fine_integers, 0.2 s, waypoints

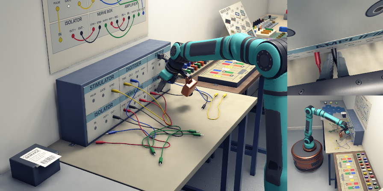R 788 -144 66, 49 12 -86, 24 -97 0, 10. Camera -421 1144 760, 66 -65 -38, -70 -71 -2
78824,-14354,6631,-29545,-3577,-7998,983

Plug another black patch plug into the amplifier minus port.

78744,-14347,6576,-29544,-3580,-7995,2183
